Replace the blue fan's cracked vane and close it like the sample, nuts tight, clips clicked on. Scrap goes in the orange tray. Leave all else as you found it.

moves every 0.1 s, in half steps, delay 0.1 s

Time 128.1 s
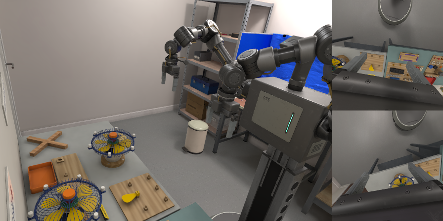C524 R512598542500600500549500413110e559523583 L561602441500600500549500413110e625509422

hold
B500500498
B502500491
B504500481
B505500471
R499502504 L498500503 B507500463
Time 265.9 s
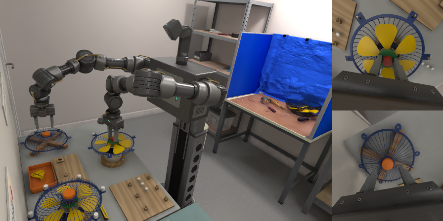C524 R351665511499600500591501542060e394578554 L447658489500600500412500547032e487566449

L502500501500378500500
L500498500500380500500e500492503
L501500498500378500500e500500500
L501498498500380500500
L502500501500380500500e499500502
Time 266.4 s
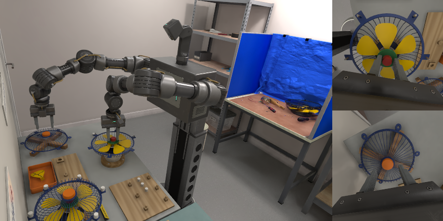C524 R351664511499600500591501542060e394578554 L448658489500600500416500446032e488566448

L500500500500378500500
L500500500500380500500e499494504
L500500500501380498500e500500500
L500498500500406500467
L500500500500452500500
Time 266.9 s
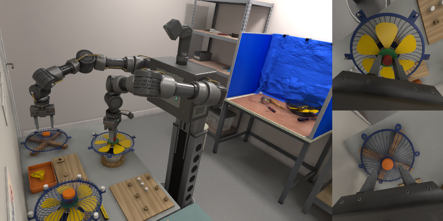C524 R351664511499600500591501542060e394578554 L447658489500600500501500400032e487566449

L502500501500490500500
L500500500500504500500
L501500498500530500500
L501500498500572500500e501480508
L501500498500608500500
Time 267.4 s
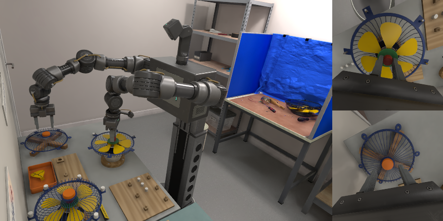C524 R351665512499600500591501542060e394578554 L447658489500600500484500401025e487565449

L501500498500622500500
L501500498500622500500e500474513
L501500498500620500500
L500500497500622500500e501470516
L500500497500622500500
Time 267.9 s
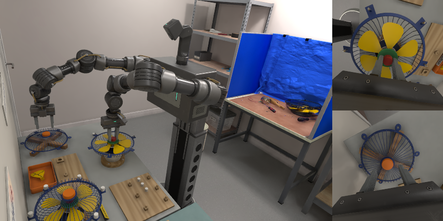C524 R351664512499600500591501542060e394578554 L448658489500600500403500475025e487558452

L500500497500622500500
L500500497500622500500e501472521
L500500497500624500500
L498500496500622500500
L498500496500622500500
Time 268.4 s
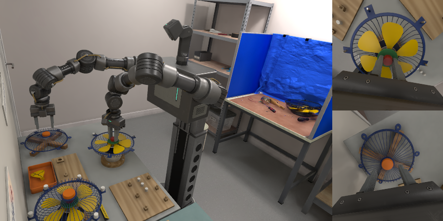C524 R351664512499600500591501542060e394578554 L448658489500600501423500564025e488552457

L497500498499622502500e499488512
L497500498499622502500
L497500498499622502500e500498500
L497500498500620500500
L497500498502620501500e501504496
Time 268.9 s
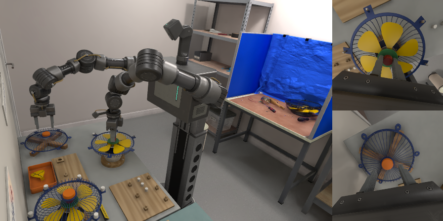C524 R351664511499600500591501542060e394578554 L448658489501600500519500598025e487550459

L497500500502622501500e501500498
L497500500502622501500e501504496
L497500500502624501500e501502496
L497500500502622501500e501504496
L497500500502620501500e501502496
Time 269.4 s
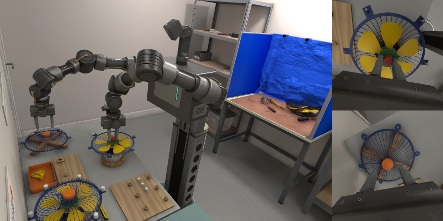C524 R351664511499600500591501542060e394578554 L448658489500600500595500532025e488550459

L499500502502622501500e500502497
L499500502500598500500
L500500500500552500500
hold
L500500500500504500500
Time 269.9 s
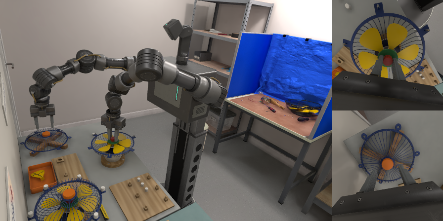C524 R351664511499600500591501542060e394578554 L448658489500600500595500469025e488550459

hold
R500502500 L500500500500502500510
R499514502
R500528503 L500498500
R500540503
R499542502 L500494500
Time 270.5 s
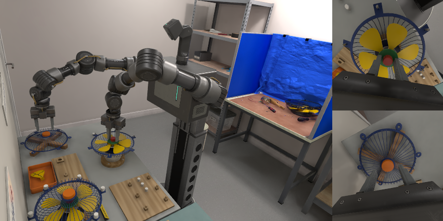C524 R351669512500600500591500542060e394581554 L447658489500600500595500468034e488550459

R500532500 L502476497
R500520500 L507454490500492500500
R502510501 L524454475500458500500
R502506501500500500460 L539468462500422500493
R501502498500500500460 L549484449500404500500
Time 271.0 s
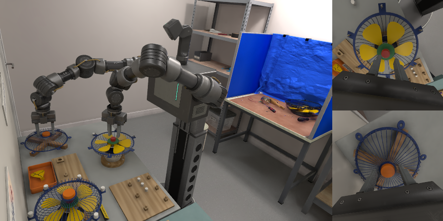C524 R350675512500600500591500542059e394585553 L452650485500600500600500495034e493545453

R500502497500500500460 L550492448500400500500
R501500498500500500460 L550498448501400498500
R500500500500500500490 L550500448501398498500e545504444
R500500500500500500490 L550500448500400500500
R500500500500500500490 L550498448498400499500
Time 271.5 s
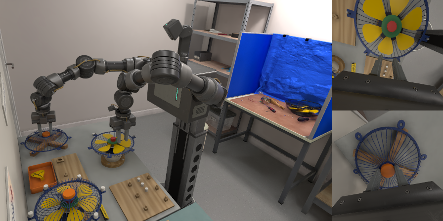C524 R350675512500600500591500542038e394585553 L464649471500600500568500574027e505546438

L550500448498400499500
L550500448500398500500
L551502451500400500500e555508454
L549504449500400500500e554506459
L549510449498400499500e552512462
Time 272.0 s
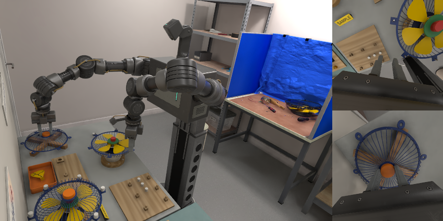C524 R351675512500600500591500542038e394585553 L478649457500600500477500597027e519548425

L549518449500398500500e553520460
L545528451500400500500e549526462
L543534454501400498500e544530466
L539542459501400498500
L535548464500400500500
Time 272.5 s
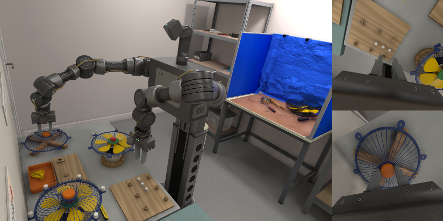C524 R350675512500600500591500542038e394586553 L488656446500600501414500552027e532555416

L534554466498398499500
L530556470498400499500e524544475
L525560474498400499500e519544479
L521562479500404500500e511550486
L511558489500422500500
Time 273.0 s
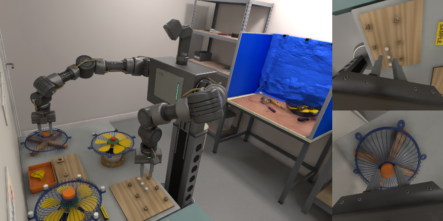C524 R350675512500600500591500542038e394585553 L496671439500600500406501467027e537568410

L504546495500444500500
L500526500499470502500
hold
hold
hold
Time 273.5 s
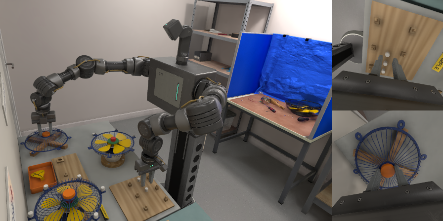C524 R350675512500600500591500542038e394585553 L496677438500600500418500443027e537573409

L500500500
R502488501
R503464500
R512432497
R533406493500498500500
R553392487500496500500
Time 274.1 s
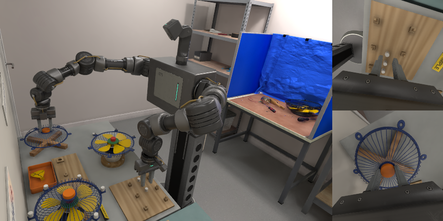C524 R355661511499600500591501542038e393577556 L496678438500600500417500444027e537573409

R567388486501494498500
R582398482501494498500e512412524
R598416477500494500500e515416524
R614440474500494500500e520424513
R623462471500494497500e518448499
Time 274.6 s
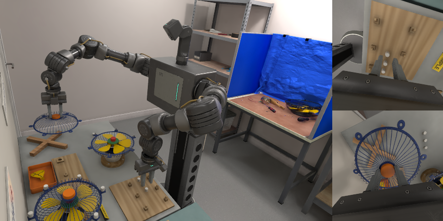C524 R378640505499600500588501547038e395556563 L496677438500600500417500444027e537573409

R629482470500494497500e516470489
R631494467500494497500e515484481
R630500469501494498500e520486467
R631500467501494498500e531476456
R633500468500494500500e536476450
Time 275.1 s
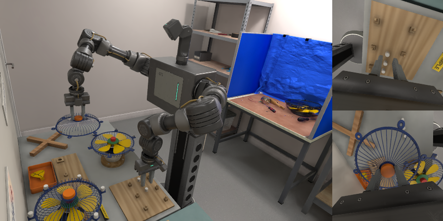C524 R407638499499600500586501551038e401550557 L496677438500600500417500444027e537573409

R636498468500494500500e538484444
R632500470500494497500e539496439
R627504469500494497500e544498436
R612512472
R595520477500496500500
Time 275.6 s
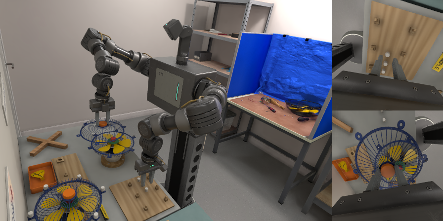C524 R442640490499600500583501555038e411548542 L496677438500600500417500444027e537573409

R564528486500496500500
R530532493
R506528499
R499516502
hold
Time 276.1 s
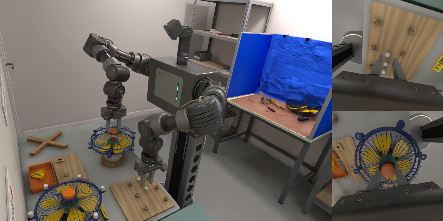C524 R448646489500600500582501557038e414552535 L496677438500600500417500444027e537573409

hold
hold
hold
hold
hold
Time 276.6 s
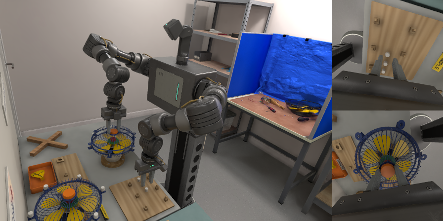C524 R448646489499600500582501557038e415552535 L496677438500600500417500444027e537573409

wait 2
R500500500
R499502502
R499504502
R500506503
R502508501
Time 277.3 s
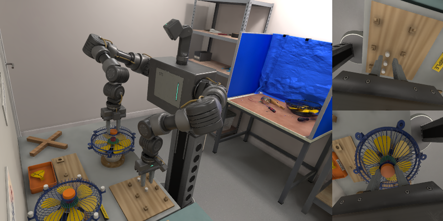C524 R448647489499600500582501557038e414553535 L496677438500600500417500444027e537573409

R502508501
R500508500
R500510500
R500510500
R500510500
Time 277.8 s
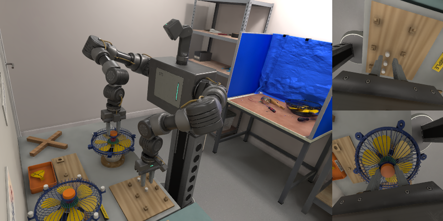C524 R448650489499600500582501557038e414555534 L496677438500600500417500444027e537573409

R500508500
R502508501
hold
hold
hold
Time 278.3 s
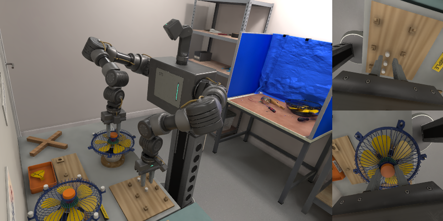C524 R448651489500600500582500557038e414556534 L496677438500600500417500444027e537573409

R499500502
hold
hold
R500500500
R500500500500500500514
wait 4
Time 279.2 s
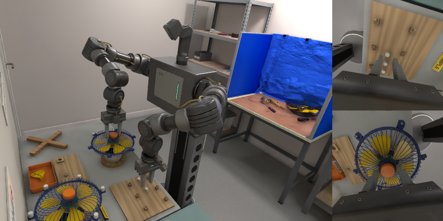C524 R448651489500600500582500557052e414557534 L496677438500600500417500444027e537573409

hold
R498486503
R495466506
R479458527e486462537
R457466560
R435478588
R422490602
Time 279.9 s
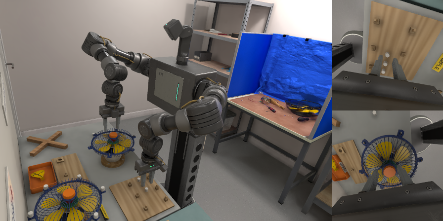C524 R440644500499600500582501557052e407550546 L497678438499600500417500444027e537573409

R418498603500500500476
R421502603e448498617
R424508603e455504617
R426520600e459518615
R431542593e462538602
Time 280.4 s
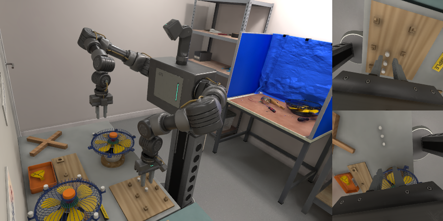C524 R422644523500600499582501557028e393552576 L496677438500600500417500444027e537573409

R438570584e467556583
R448592568e470570562
R457604556e473578548
R468600541e480572533
R478588529
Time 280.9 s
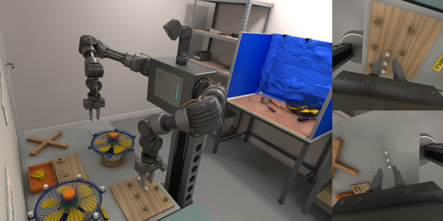C524 R407667542500600499582500557028e386569591 L496677438500600500417500444027e537573409

R487572517
R495550506500500500500
R499530502
hold
R501504498
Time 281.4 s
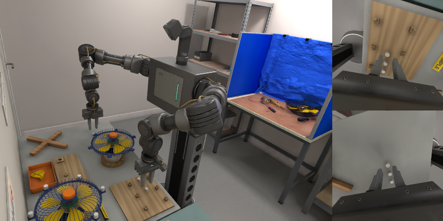C524 R405679544500600500582500557028e385577592 L496677438500600500417500444027e537573409

hold
hold
hold
R502522501 L500522500e496528499
R503542500 L502544501e499552494
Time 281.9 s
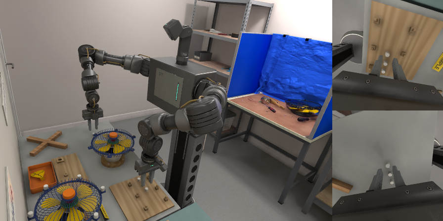C524 R405680544500600500582500557028e385579591 L496678438500600500417500444027e537575409

R503548500e497550498 L503548500e497554498
R501534498e498544503 L498534499
R500522503e499526502 L500520500500500500500
R500510503500500500500 L500510503
hold
